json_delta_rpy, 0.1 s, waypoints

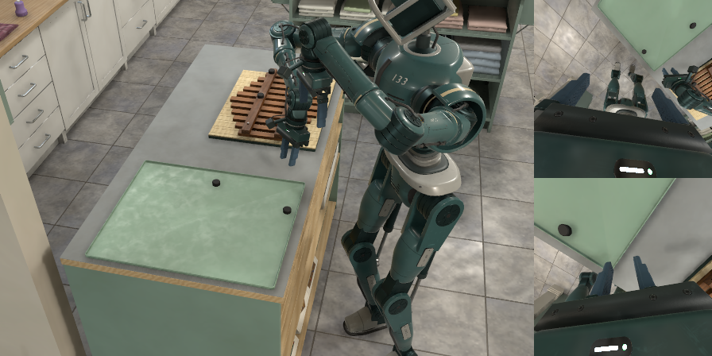R 367 -141 96, 19 5 -98, 27 -96 1, 37. L 398 123 447, 0 0 -100, 0 -100 0, 110. Base. Camera 902 1343 1297, -23 -74 -63, -95 31 -1

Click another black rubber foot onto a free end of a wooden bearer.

{"right": {"position": {"x": 11.4, "y": 29.4, "z": 0.0}, "rotation": {"roll": 0.9, "pitch": -1.1, "yaw": 4.2}}, "left": {"position": {"x": -0.1, "y": 0.0, "z": -0.1}}, "base": {"forward": -0.3, "left": -0.3, "turn_left": 0.0}}
